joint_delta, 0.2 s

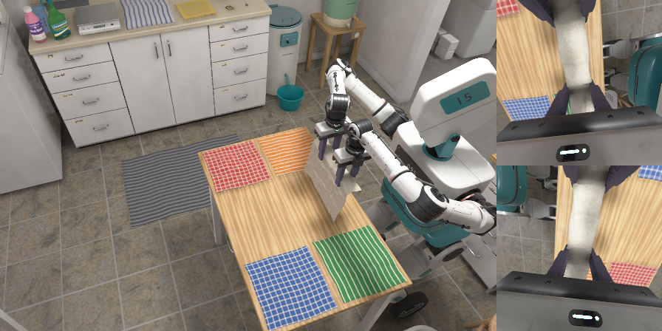R joints 131 52 -99 113 123 -101 -27, 356 -221 997, 0 0 -100, 100 -1 0, 44. L joints 122 -1 -87 81 121 -96 -5, 357 -81 998, 0 0 -100, -100 0 0, 45. Torso joints 227. Base. Camera 1000 630 2077, -23 -62 -75, -94 34 1

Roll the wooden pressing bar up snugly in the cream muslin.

R500500500500500500500490 L500500500500500500500490 B500500500
